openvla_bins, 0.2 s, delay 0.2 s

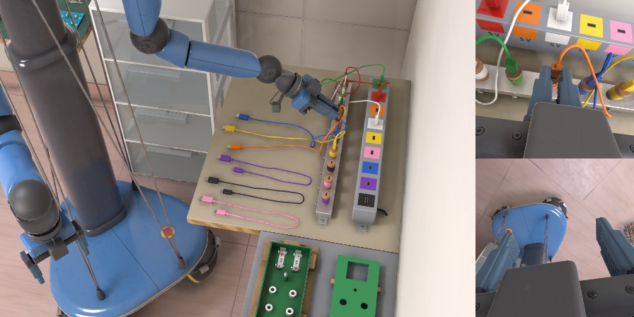R -367 215 1340, 4 63 78, -79 50 -37, 94. L 262 -127 1763, 82 48 32, -22 77 -60, 11. Base. Camera 1387, -3 -63 -78

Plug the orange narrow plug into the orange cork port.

128 128 128 128 128 128 255 128 130 131 128 128 128 1 128 128 128
